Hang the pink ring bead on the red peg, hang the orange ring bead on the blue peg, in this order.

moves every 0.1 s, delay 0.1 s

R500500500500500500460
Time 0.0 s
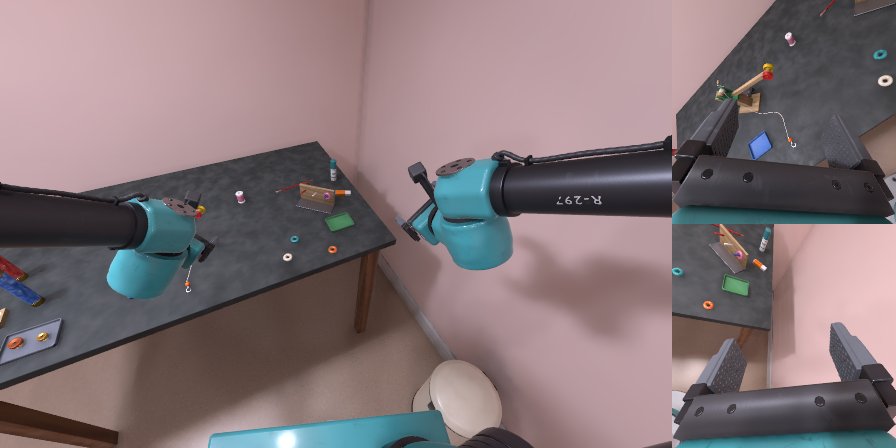C547 R543596362487548587570442542094 L416611354482550584577561480094

R497503504499501501460
R493506510498503503460
R487512520496506506465
R481518531493510509500
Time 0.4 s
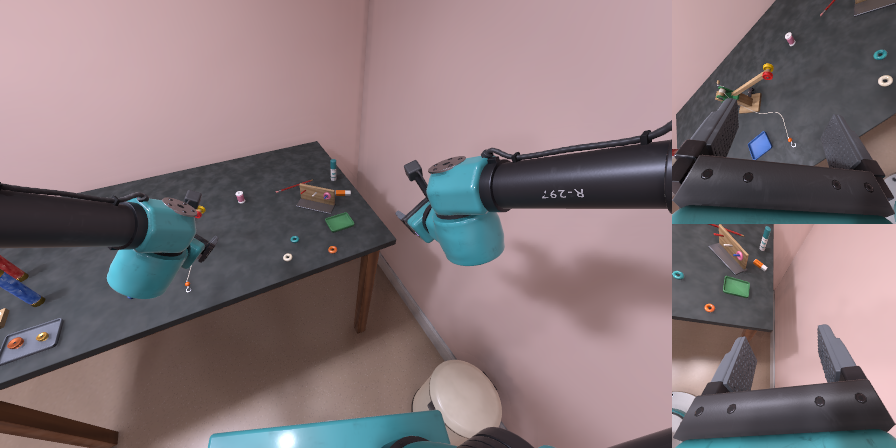C547 R541598365489549586573445541065 L416611354482550585577561480094

R477522537492512510500
R476523538492512510500
R475523538492512511500
R474523539492512511500
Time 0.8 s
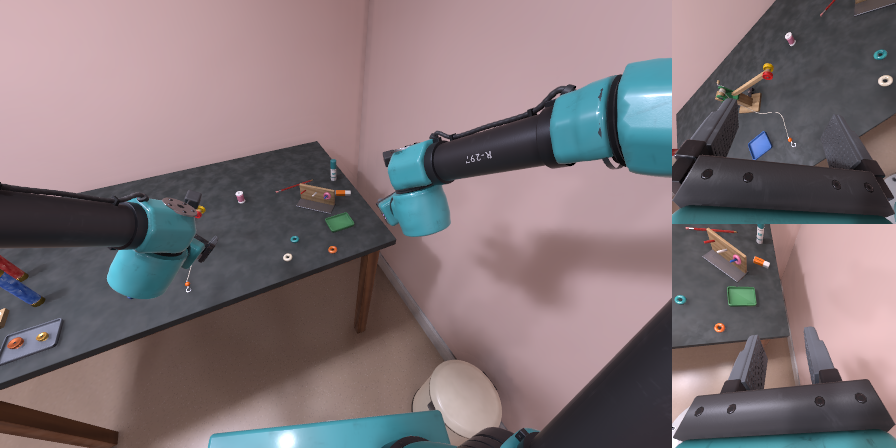C547 R530608380495559581586462533044 L416611354482550584577561480094

R474522538492512511500
R475523539492512511500
R475523539492512512500
R474523539492511512500
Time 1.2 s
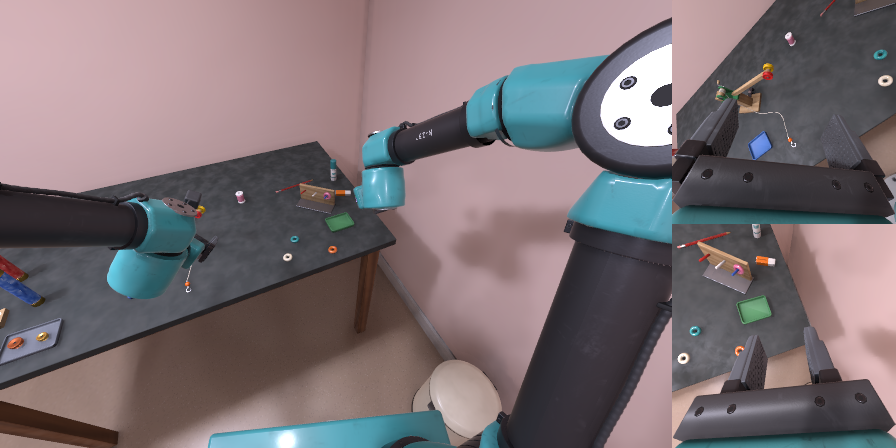C547 R519618397499568573596480519044 L416611354482550584577561480094

R474522538492511511500
R475522538492512511500
R474522538492512511500
R474523538492511511500
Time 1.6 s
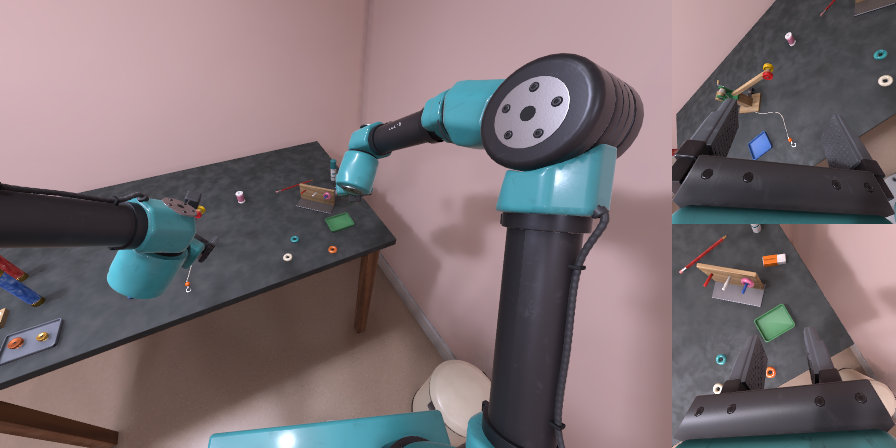C547 R507629413500577564600498502044 L416611354482550584577561480094

R474524538492511511500
R475523538492512511500
R476523536493512511500
R477523534493511510500
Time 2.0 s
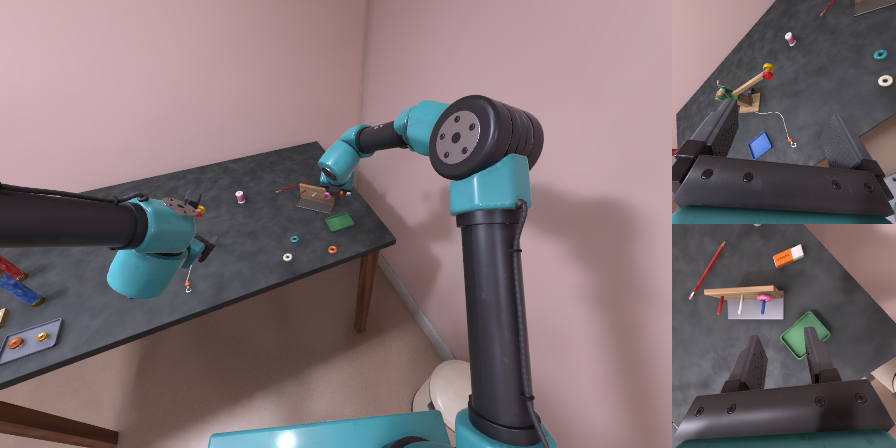C547 R496639430497584554598514484044 L416611354482550584577561480094

R482519527495508508500
R488512518497505506500
R494506509499503503500
R498502503500501501500
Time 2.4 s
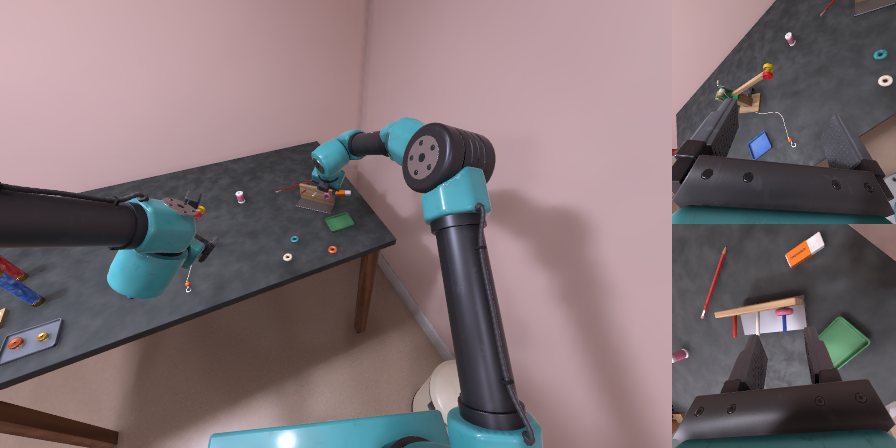C547 R489646439494588548594522472044 L416611354482550584577561480094

hold
hold
R500500500
R500504501
R499510503
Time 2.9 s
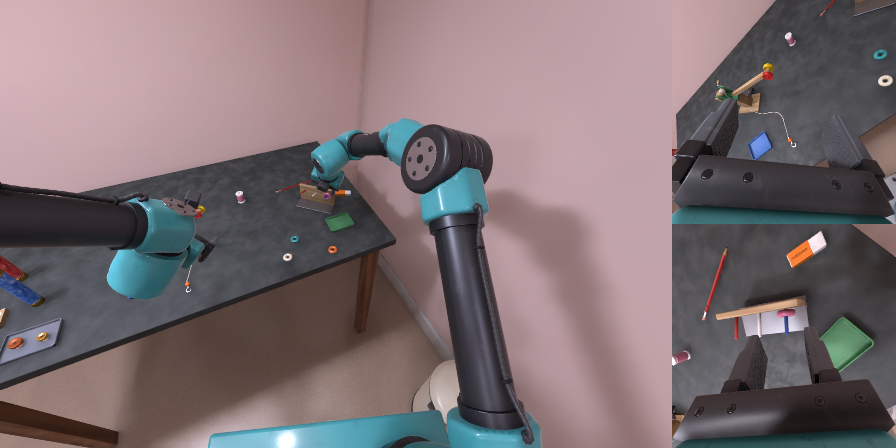C547 R489647440494587548593523471044 L415611354482550585577561480094

R498518505
R498523506
R498525507
R498523507
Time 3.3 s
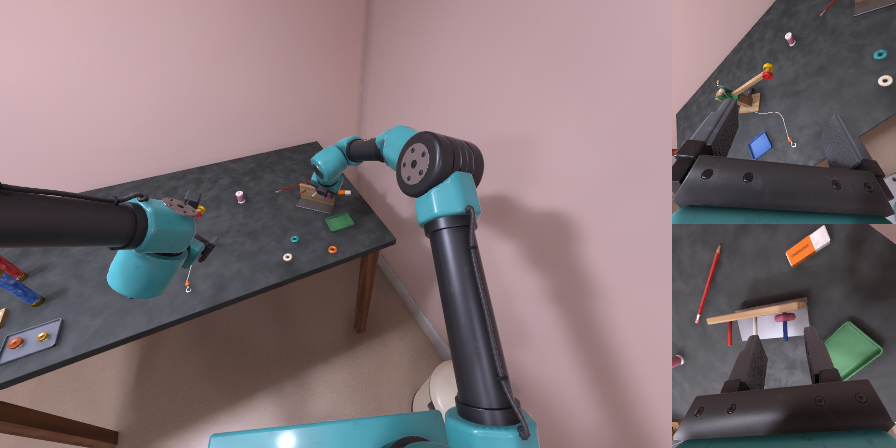C547 R488654442494588548593522471044 L416611354482550584577561480094

R498520506
R498517505
R498513504
R499509503
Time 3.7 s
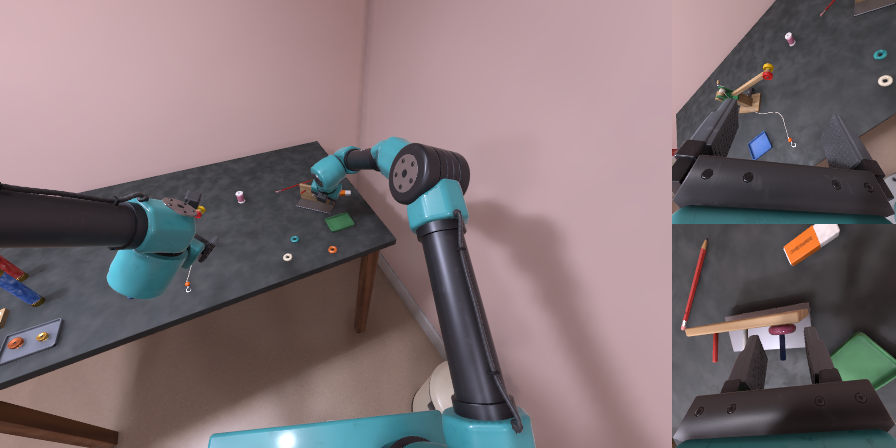C547 R487663444494588548593522471044 L416611354482550584577561480094

R499506503
hold
R500501501
R500500500500501500460
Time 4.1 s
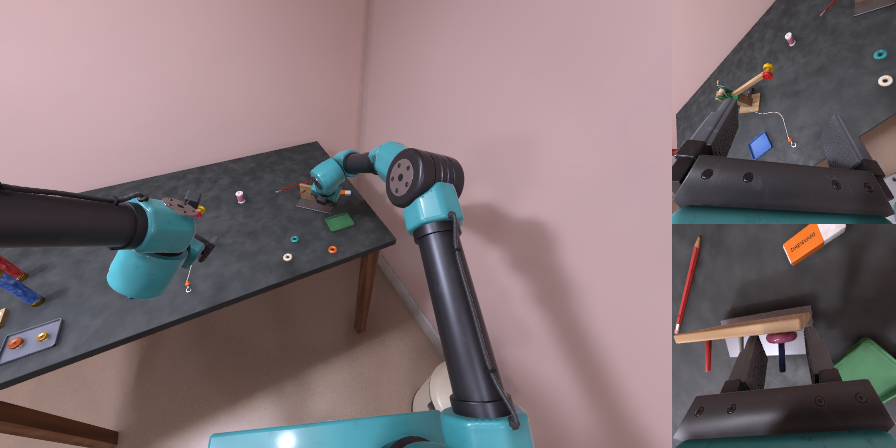C547 R487666445494588548593522471044 L416611354482550584577561480094

R500500500500501500460
R500500500500500500461
R500500500
hold
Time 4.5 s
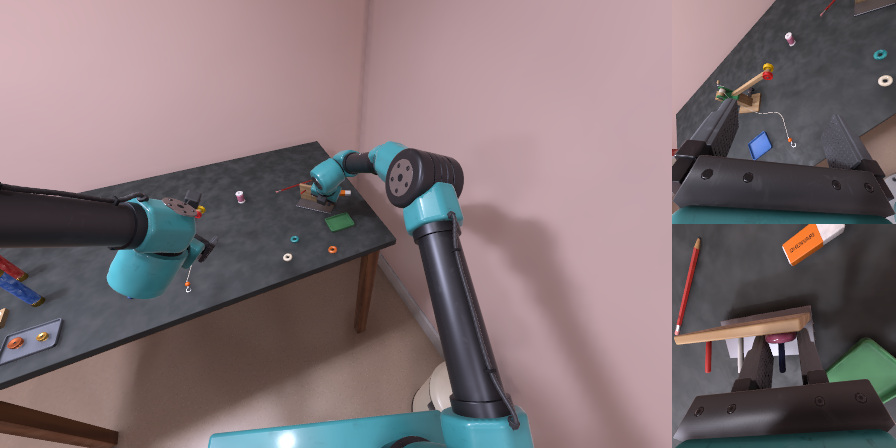C547 R487666446494587548593522471029 L415611354482550585577561480094

hold
R500498499
R499497497
R498495493
R496495489
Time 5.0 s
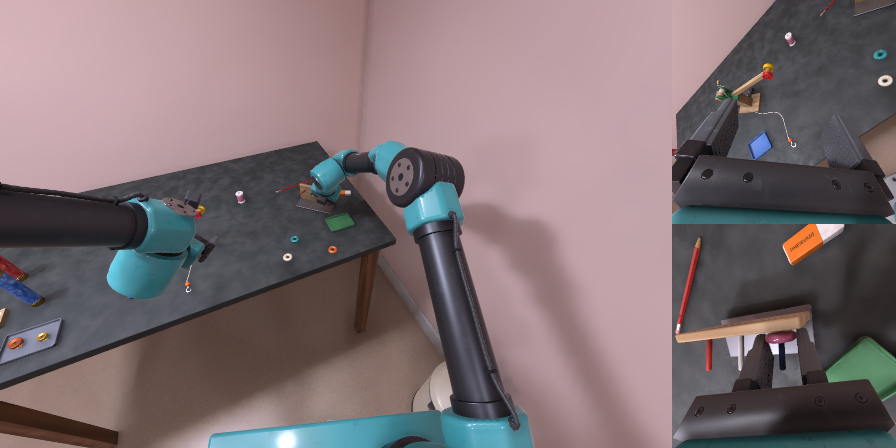C547 R486665445494588548593523471028 L415611354482550585577561480094

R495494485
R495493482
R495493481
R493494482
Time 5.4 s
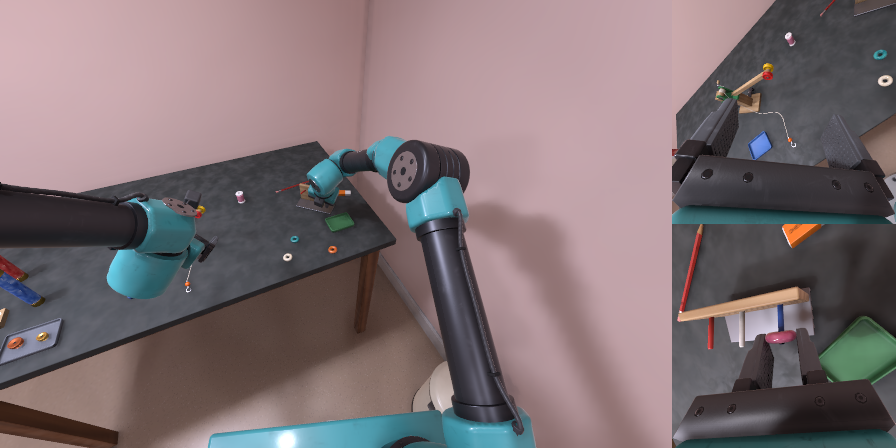C547 R485662439494587548593523471028 L415611354482550585577561480094

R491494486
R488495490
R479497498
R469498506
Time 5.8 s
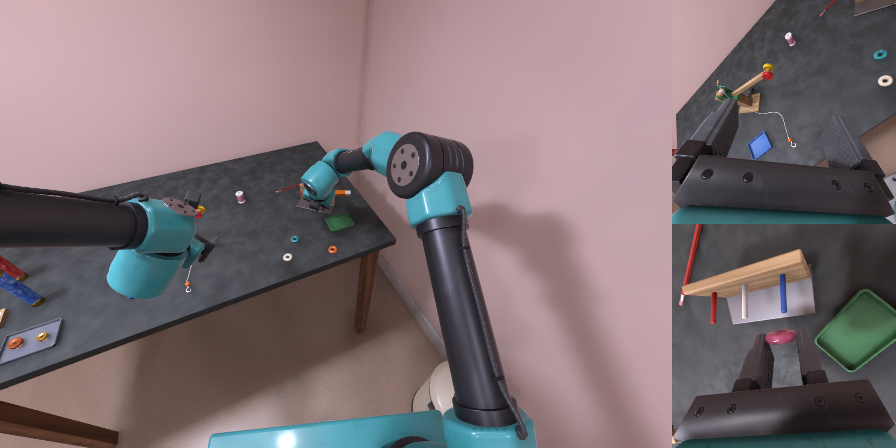C547 R481660433494587548593523471028 L415611354482550585577561480094

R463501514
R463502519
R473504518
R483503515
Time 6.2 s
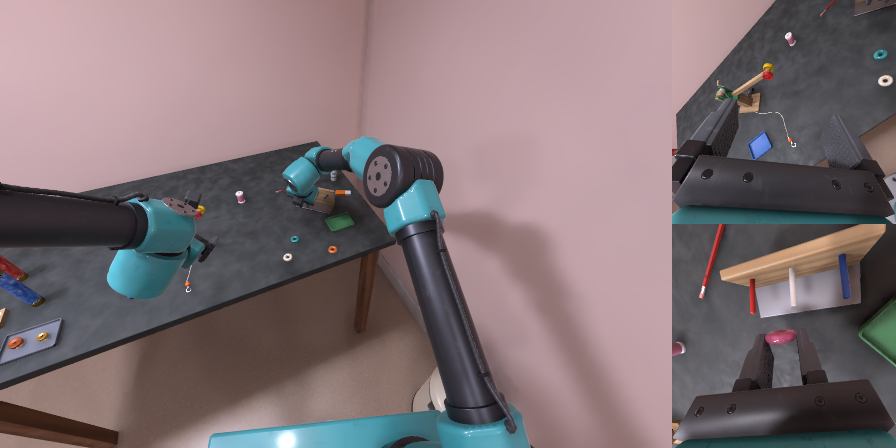C547 R466660437494588548593522471028 L416611354482550584577561480094

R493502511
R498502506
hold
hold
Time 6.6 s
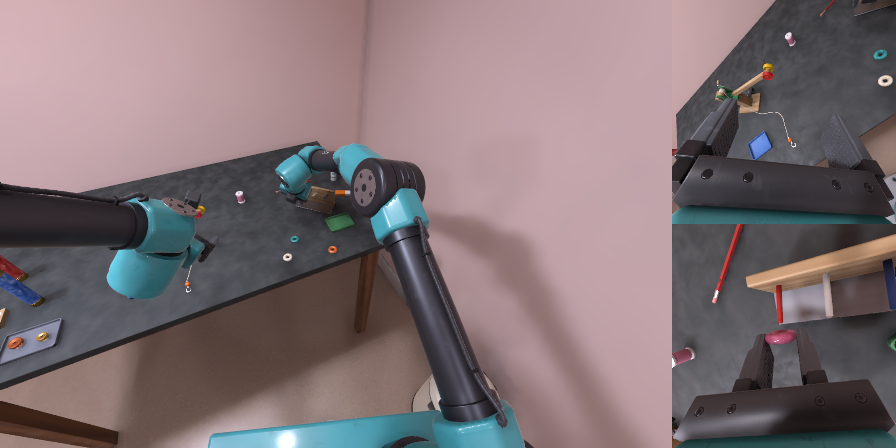C547 R461661442494588548593522471028 L415611354482550584577561480094

hold
R500501502
R500502503
R501503504
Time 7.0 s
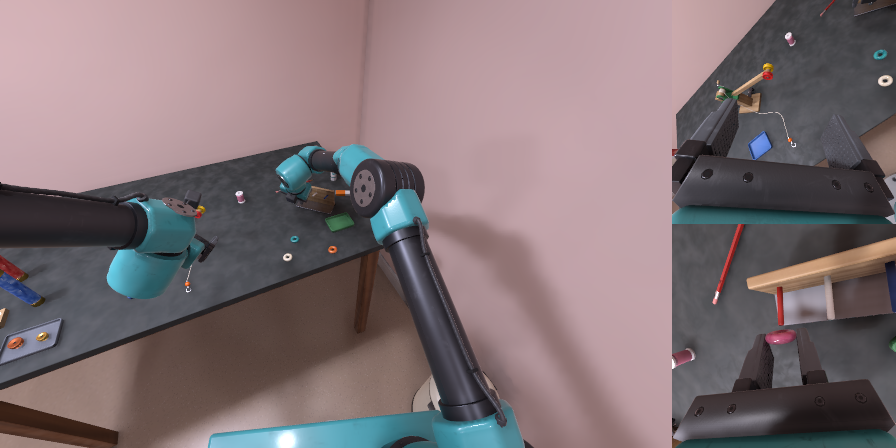C547 R461661442494588548593523471028 L415611354482550585577561480094

R502502505
R503503507
R503503509
R503504512
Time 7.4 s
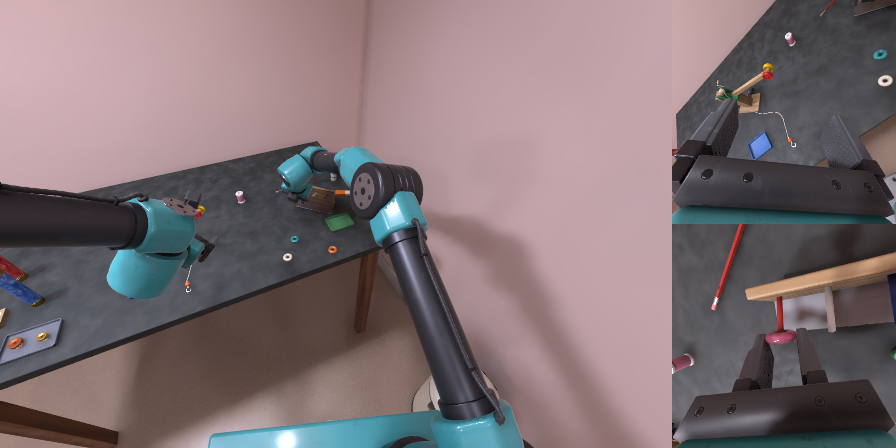C547 R462663445494588548593522471028 L416611354482550585577561480094

R504505513
R505505512
R504504510
R502504507
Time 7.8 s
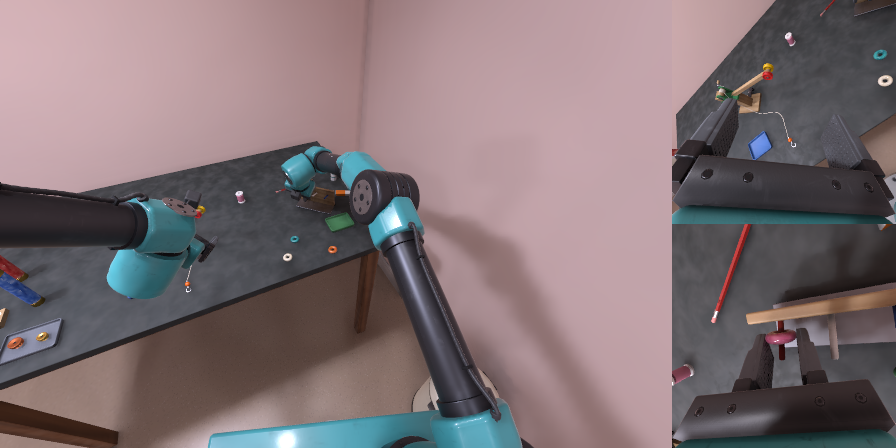C547 R464665450494588548593522471028 L416611354482550585577561480094

R501502504
hold
hold
hold
R500500500500500500515
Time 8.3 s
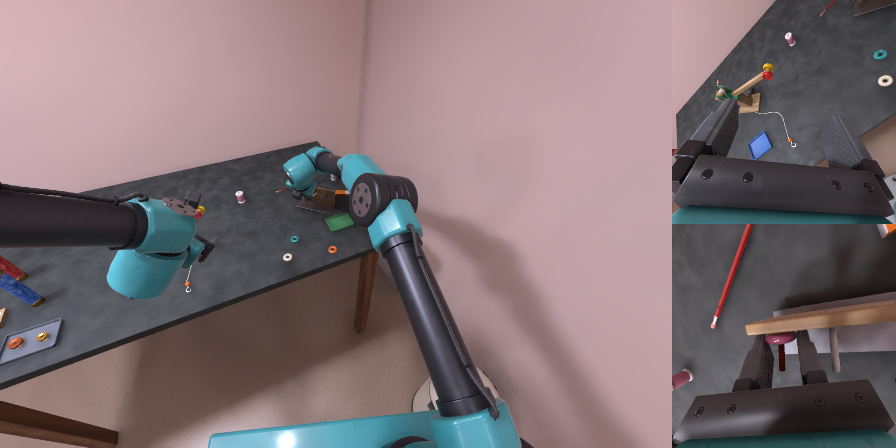C547 R465665452494588548593523471028 L416611354482550585577561480094

hold
hold
hold
R500498499
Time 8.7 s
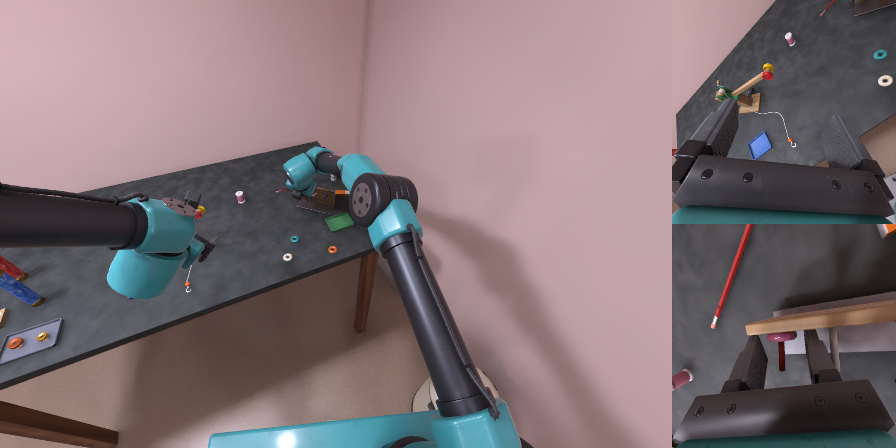C547 R465665452494588548593523471043 L416611354482550585577561480094

R500494497
R500487494
R501481491
R501477490
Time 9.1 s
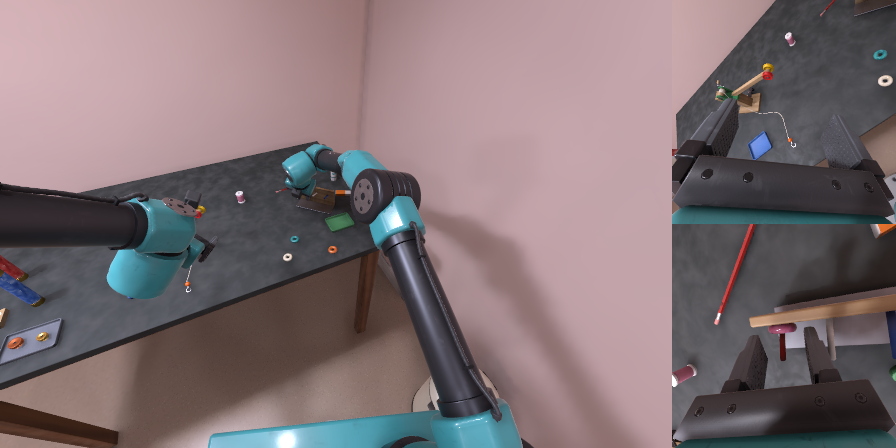C547 R465661450494587548593523471043 L415611354482550585577561480094

R501474492
R501477494
R501484496
R500492498
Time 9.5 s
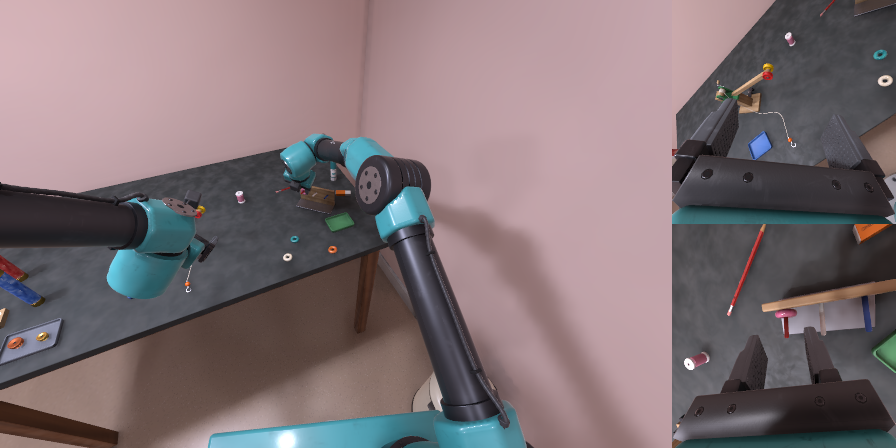C547 R465652447494587548593523471043 L415611354482550585577561480094

R500496499
hold
hold
hold
R504502493500499499500
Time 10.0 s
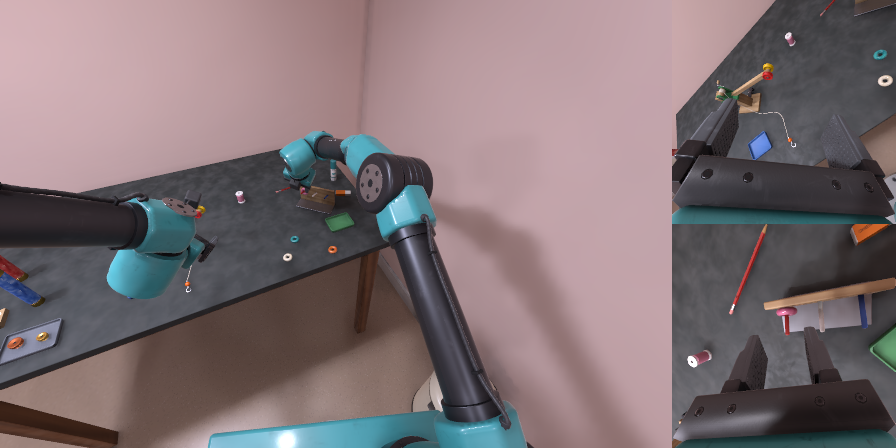C547 R465650446494588548593523471043 L416611354482550585577561480094

R509503484499498498500
R516504472498496497500
R521505462498495496500
R524505458498495495500
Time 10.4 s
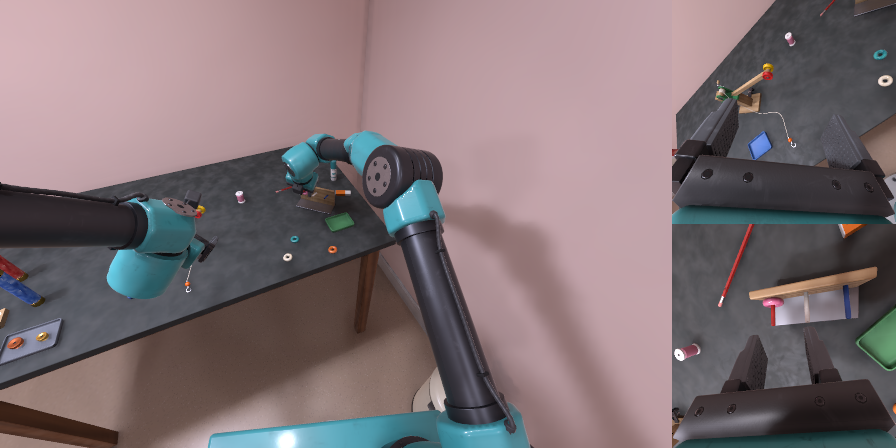C547 R469651440495588547595520474043 L415611354482550585577561480094

R524505456497495495500
R525506455497494495500
R525506455497494494500
R525508455497494494500
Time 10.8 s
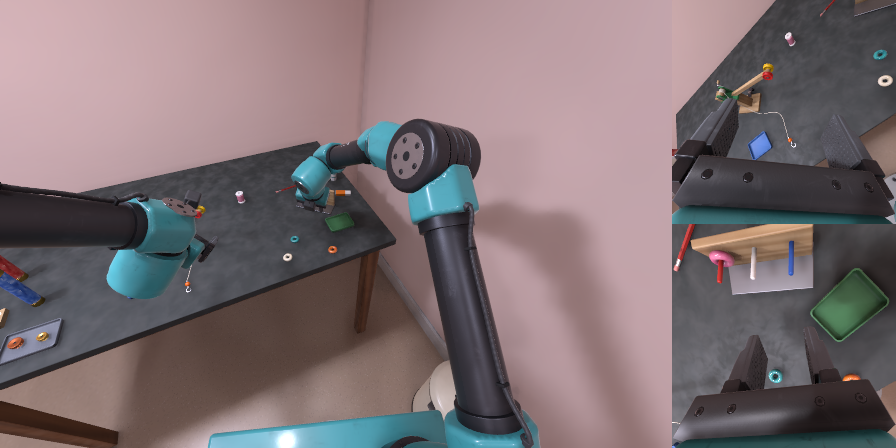C547 R480654421497590544598512481043 L415611354482550585577561480094

R524509457497494495500
R523512459497495495500
R520514464498496495500
R514513476498497497500
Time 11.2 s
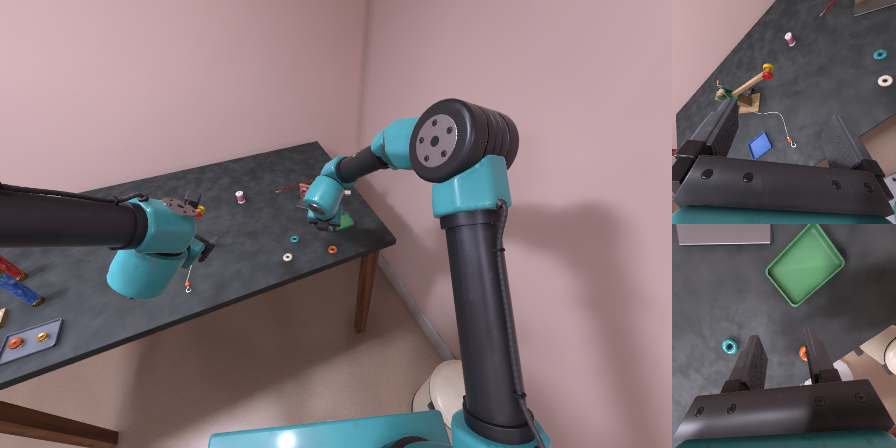C547 R490657403501591541599504490043 L415611354482550585577561480094

R508510486498498498500
R504506494
hold
hold
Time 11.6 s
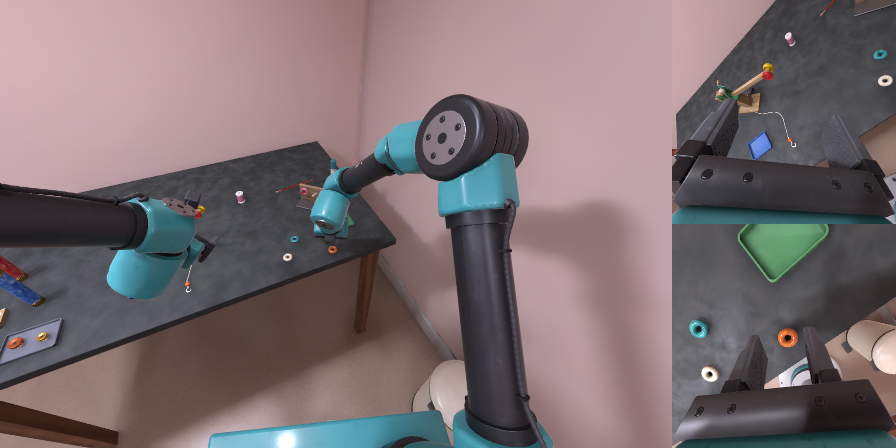C547 R494662395502592539600500493043 L416611354482550585577561480094

hold
R500505501
R500510501
R500517502
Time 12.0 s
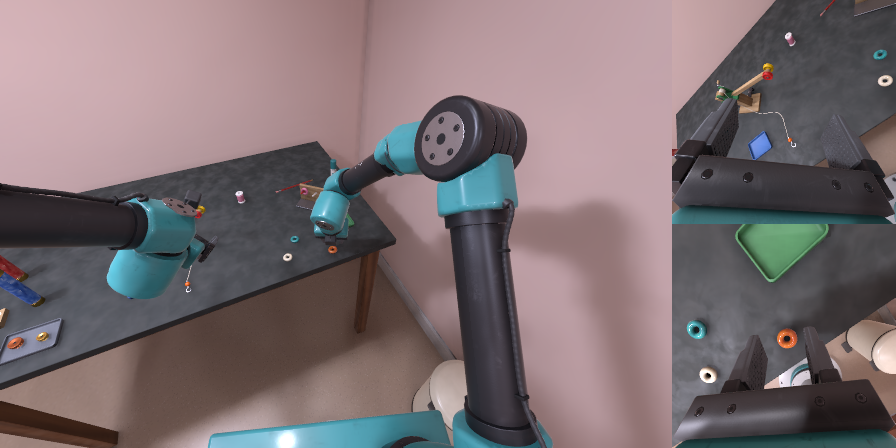C547 R495663395503592539600500493043 L416611354482550585577561480094

R500520503
R500520503
R500516502
R500513502
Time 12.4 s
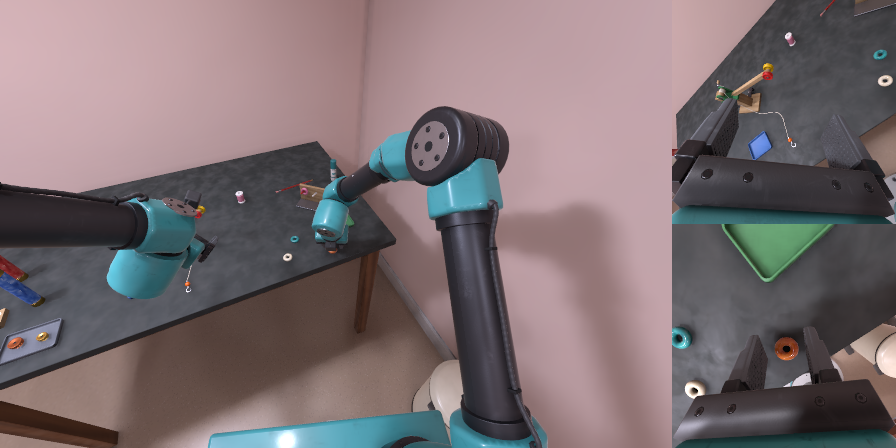C547 R495671397503592539600500493043 L416611354482550584577561480094

R500509502
R500505501
R500503501
hold
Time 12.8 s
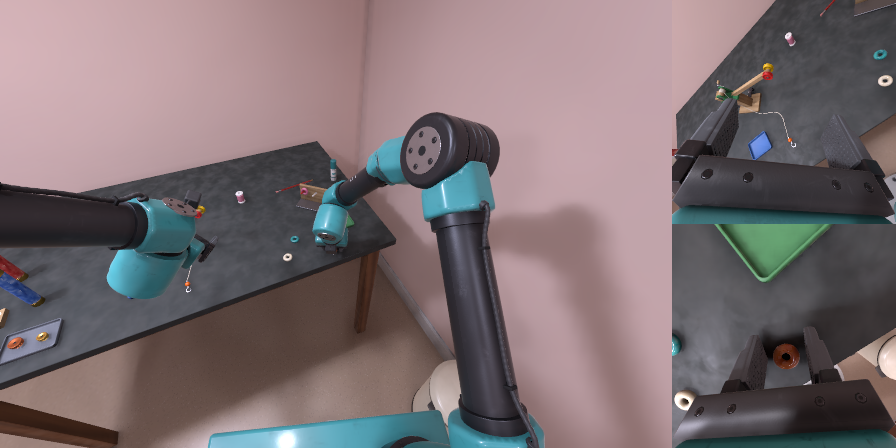C547 R495675397503592539600500493043 L416611354482550584577561480094

R500501500500499500460
R500501500501499500460
R500501500501500500460
hold
hold
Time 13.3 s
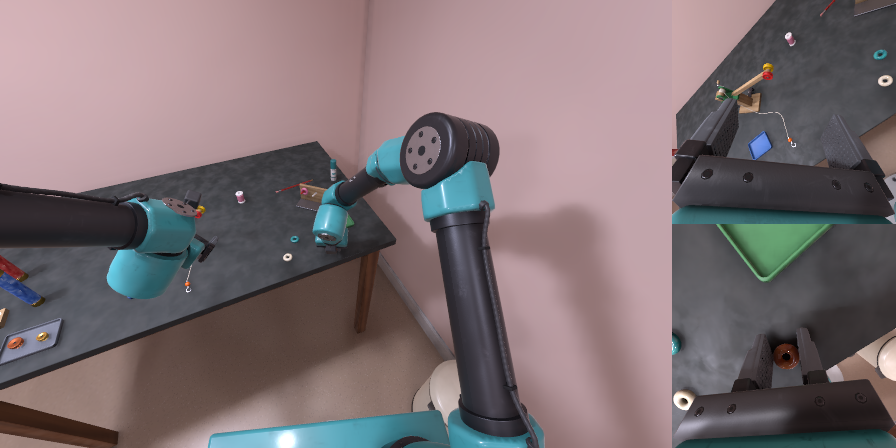C547 R495675397503592540600500493029 L416611354482550585577561480094

hold
R499496503503501499500
R498489506507502498500
R496481512512503497500
